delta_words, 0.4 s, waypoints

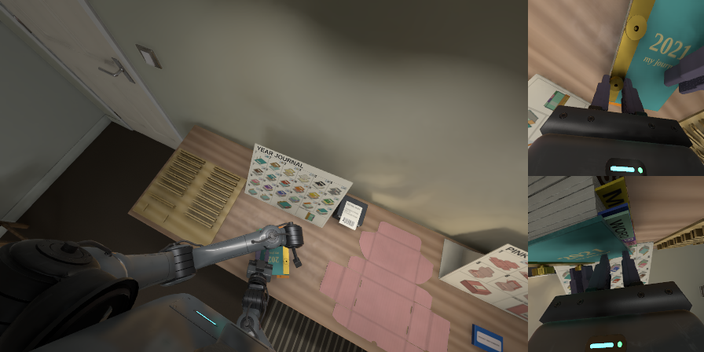R -1 904 20, 16 56 81, -98 0 19, 23. L 97 898 57, 0 100 0, -100 0 -9, 24. Base. Head 29 68. Camera 982, 0 93 37, 100 0 0

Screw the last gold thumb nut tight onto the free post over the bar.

R right 1 down 8 near 3 tipnear 1 open 1 L near 1 cw 17 close 5
